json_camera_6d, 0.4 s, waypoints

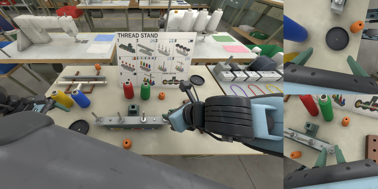R 108 80 382, -27 18 94, 84 -43 33, 26. L -359 123 416, 34 56 75, 0 80 -60, 110. Base. Head 17 53. Camera 1220, 0 -60 -80
{"right": {"position": [0.108, 0.080, 0.382], "rotation": [-0.465, -0.885, 0.031, 0.841, -0.431, 0.326], "gripper": 0.026}, "left": {"position": [-0.359, 0.123, 0.416], "rotation": [0.942, -0.204, -0.268, 0.002, 0.800, -0.600], "gripper": 0.110}, "base": [0.000, 0.000, 0.000], "head": [0.295, 0.927]}

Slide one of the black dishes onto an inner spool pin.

{"right": {"position": [0.123, 0.033, 0.320], "rotation": [-0.423, -0.905, 0.050, 0.873, -0.393, 0.288], "gripper": 0.026}, "left": {"position": [-0.331, 0.125, 0.408], "rotation": [0.893, -0.090, -0.441, -0.212, 0.781, -0.587], "gripper": 0.110}, "base": [0.000, 0.000, 0.000], "head": [0.295, 0.927]}
